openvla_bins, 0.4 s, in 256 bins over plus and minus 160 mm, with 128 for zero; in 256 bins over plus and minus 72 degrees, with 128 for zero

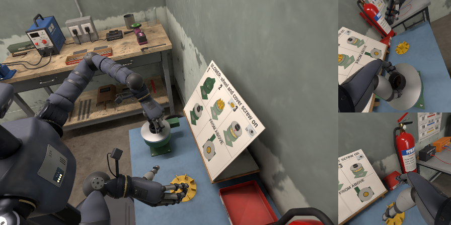R 3 210 610, 58 -5 81, 77 36 -53, 96, tips 15 -12 123, 21 106 124, 4 106 125, -13 107 122, -28 104 102. L -66 65 871, 11 71 70, -65 -48 59, 46, tips 13 -16 124, 24 -77 125, 6 -77 125, -10 -41 57, -22 -41 51. Base. Camera 779, -12 -70 -70

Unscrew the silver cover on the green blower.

128 128 128 128 128 128 255 128 128 128 128 128 128 128 128 128 128 128 128 128 128 128 128 128 128 121 84 85 82 129 128 127 128 128 128 128 128 128 128 127 127 128 128 128 128 128 128
